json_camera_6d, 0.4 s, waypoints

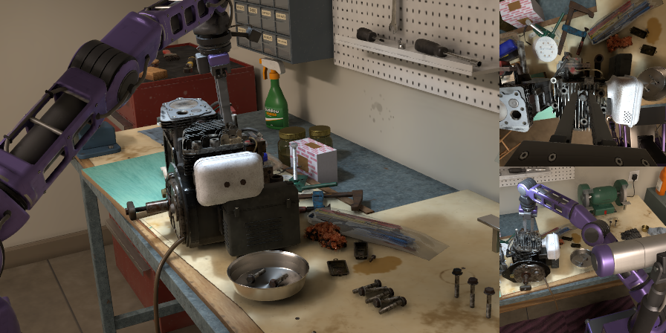R -49 -108 1553, 13 89 43, 19 40 -89, 21. Camera 663, -7 -94 -32
{"arm": {"position": [-0.049, -0.108, 1.553], "rotation": [0.972, -0.202, 0.120, 0.194, 0.404, -0.894], "gripper": 0.021}}

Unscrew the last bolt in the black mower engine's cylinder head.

{"arm": {"position": [-0.049, -0.109, 1.553], "rotation": [0.732, 0.203, -0.650, -0.668, 0.402, -0.627], "gripper": 0.021}}
